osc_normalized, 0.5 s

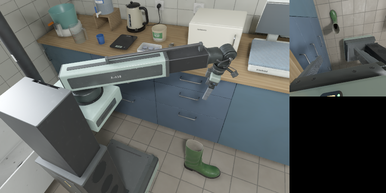R 406 -516 978, -2 23 -97, -100 -9 0, 110. Camera -414 -598 1758, 60 36 -71, 42 -90 -10

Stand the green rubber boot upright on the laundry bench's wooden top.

[0.000, 0.000, -0.311, 0.000, 0.000, 0.000, -1.00]
